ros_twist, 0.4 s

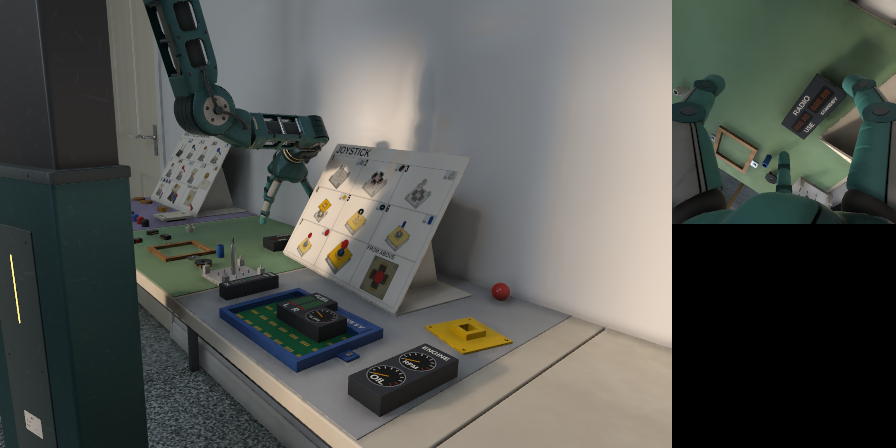R 468 30 896, 12 29 -95, -37 -88 -31, 145, tips 0 -81 153, 70 40 152, -70 40 153. Base. Camera -470 -682 1122, 84 49 -22, 51 -86 3

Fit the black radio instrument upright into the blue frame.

twist: {linear: {x: 0.011, y: 0.026, z: -0.104}, angular: {x: -0.02, y: 0.01, z: 0.00}}
gripper: {position: 0.145}
thumb: {thumb_x: 0.000, thumb_y: 0.000, thumb_z: 0.000}
index: {index_x: 0.000, index_y: 0.000, index_z: 0.000}
middle: {middle_x: 0.000, middle_y: 0.000, middle_z: 0.000}
cmd_vel: {linear: {x: 0.000, y: 0.000}, angular: {z: 0.000}}
